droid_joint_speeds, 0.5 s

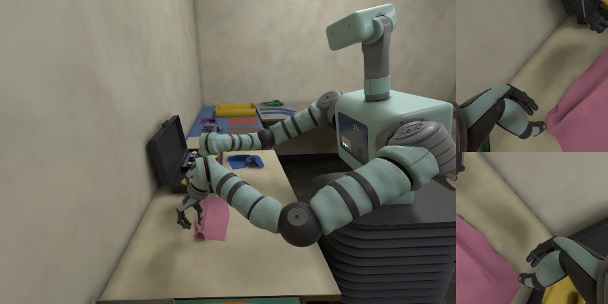R joints 65 26 -34 73 64 -101 70, 642 -119 55, -19 0 -98, 98 0 -19, 22, tips 13 22 105, 18 57 105, 3 57 105. L joints 68 27 -42 75 70 -101 78, 628 92 59, -21 0 -98, -98 0 21, 22, tips 13 -22 104, 18 -56 105, 3 -57 106. Torso joints 187. Base. Camera 493 706 548, 2 -93 -38, -100 -1 -4

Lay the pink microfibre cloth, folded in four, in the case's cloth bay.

[-0.15, 0.23, 0.07, 0.39, -0.18, 0.16, -0.01, 0.72, 0.000, 0.000, 0.000, 0.000, 0.000, 0.000, 0.000, 0.000, 0.000, -0.25, 0.42, 0.13, 0.82, 0.01, -0.18, 0.28, 0.73, 0.000, 0.000, 0.000, 0.000, 0.000, 0.000, 0.000, 0.000, 0.000, 0.000, 0.000, 0.000, 0.000]
